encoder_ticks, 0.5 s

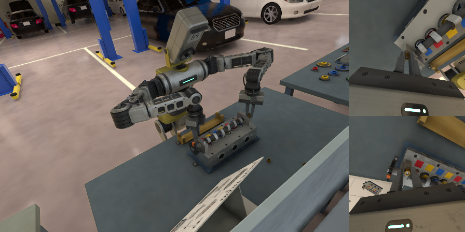R joints 103 46 -93 123 -79 91 -139, 353 -147 158, 0 0 -100, -57 82 0, 22. L joints 101 43 -93 110 -81 92 7, 408 155 159, 0 0 -100, -87 -50 0, 12. Torso joints 376. Base. Camera 912 -536 758, -73 38 -57, 54 83 -14
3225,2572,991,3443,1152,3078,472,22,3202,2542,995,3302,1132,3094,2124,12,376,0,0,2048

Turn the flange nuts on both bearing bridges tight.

3225,2569,990,3441,1155,3079,608,0,3172,2546,1028,3302,1118,3114,1424,0,376,0,0,2048
